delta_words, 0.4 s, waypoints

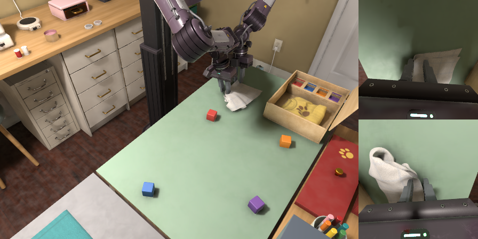R 201 733 894, 24 97 -4, -72 21 66, 22. L 272 734 971, 6 97 -24, 73 -21 -66, 22. Base. Camera 759, -1 72 70, 100 1 0

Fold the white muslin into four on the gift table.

R up 2 away 1 tipaway 0 L up 2 tipaway 0 B500500500
